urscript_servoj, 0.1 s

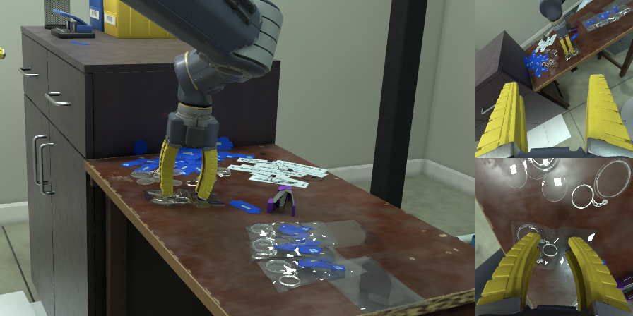R joints 66 4 -91 52 -127 87 -22, 662 14 10, -6 6 -100, 71 -70 -9, 48. L joints 21 82 -59 137 -1 -23 -127, 448 288 219, 70 -54 -46, -70 -62 -35, 110. Camera -325 -728 450, 81 51 -28, 55 -84 5
servoj([1.1557, 0.0648, -1.5927, 0.9001, -2.2216, 1.5111, -0.3787]) # right
rq_move(143) # right
servoj([0.3748, 1.4304, -1.0381, 2.3837, -0.0095, -0.4101, -2.2140]) # left
rq_move(0) # left

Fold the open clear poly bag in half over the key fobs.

servoj([1.1485, 0.0624, -1.5919, 0.8897, -2.2161, 1.5086, -0.3864]) # right
rq_move(146) # right
servoj([0.3763, 1.4298, -1.0389, 2.3831, -0.0072, -0.4099, -2.2161]) # left
